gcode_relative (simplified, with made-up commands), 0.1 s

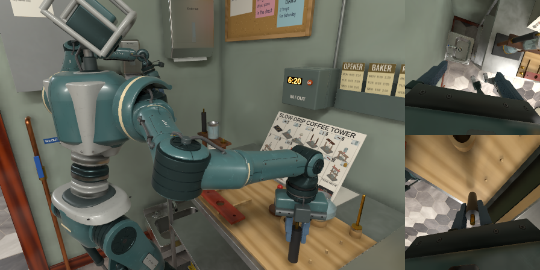R 140 -614 119, 1 0 -100, 41 -91 1, 24. L 511 226 348, 24 -19 -95, -40 -91 8, 110. Base. Camera -385 -722 566, 76 56 -33, 59 -81 -2

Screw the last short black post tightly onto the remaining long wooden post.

T1 G91 G1 X18.4 Y11.1 Z11.4 A0.0 B0.0 C5.0 S12.7
